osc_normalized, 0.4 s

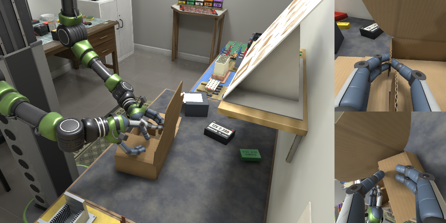R 516 -92 143, 58 47 -67, -19 -72 -67, 23, tips 0 -21 145, 12 20 146, -12 18 146. L 488 114 58, 92 5 -38, 6 -100 1, 0, tips 0 7 145, 12 -7 146, -12 -8 147. Base. Camera 814 -631 691, -30 77 -57, 92 39 3

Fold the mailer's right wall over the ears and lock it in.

[0.064, -0.007, -0.086, -0.375, 0.034, 0.229, 0.23, 0.000, -0.092, 0.003, 0.000, 0.086, 0.000, 0.000, 0.116, 0.000, 0.002, 0.000, -0.001, 0.000, 0.000, 0.000, 1.00, 0.000, 0.000, 0.000, 0.000, 0.000, 0.000, 0.000, 0.000, 0.000, 0.000, 0.000, 0.000]
